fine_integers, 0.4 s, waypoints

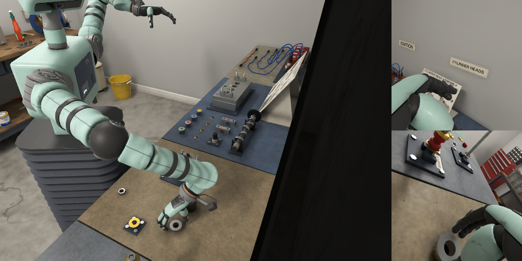R 414 -436 20, 0 0 -100, -96 -28 0, 48, tips 13 11 105, 17 70 106, 3 72 105. L 377 157 499, 44 -73 -52, -89 -45 -11, 81, tips 13 10 103, 18 -89 104, 3 -89 105. Base. Camera 458 -918 727, 4 82 -58, 100 -5 0
41407,-43606,2012,25126,-18783,-10,4793,1300,1051,10484,1738,6969,10553,327,7237,10518,37735,15674,49924,20194,-13285,12291,8060,1269,1026,10333,1784,-8897,10429,340,-8946,10527,0,0,0

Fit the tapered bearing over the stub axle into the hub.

41419,-43668,1821,25140,-18780,29,4293,1295,1172,10482,1738,6583,10547,336,6581,10509,37701,15662,49934,20192,-13284,12291,8060,1268,1024,10334,1784,-8896,10429,340,-8945,10527,0,1,0
